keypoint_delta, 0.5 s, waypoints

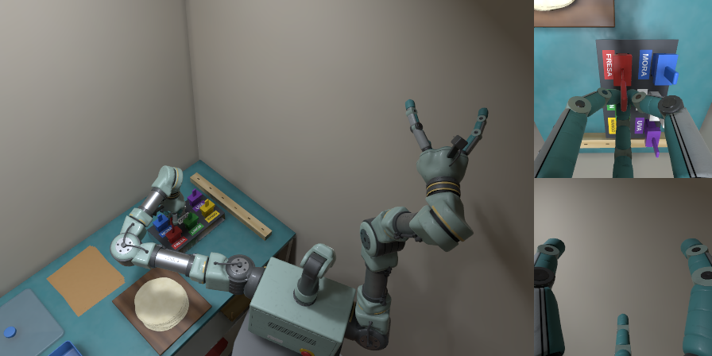R 400 551 638, 16 -18 97, 90 44 -6, 142, tips 0 -82 147, 71 41 147, -71 41 147. L -273 1345 906, -4 100 -4, -98 -3 21, 3, tips 0 11 146, 9 -4 146, -7 -4 146. Base. Camera 1533, 5 76 64, 100 -7 0

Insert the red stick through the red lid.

R500500500499500500500500500i500500500m500500500 L491536485514501516506499519t500488494i487511490m512507492 B500500500
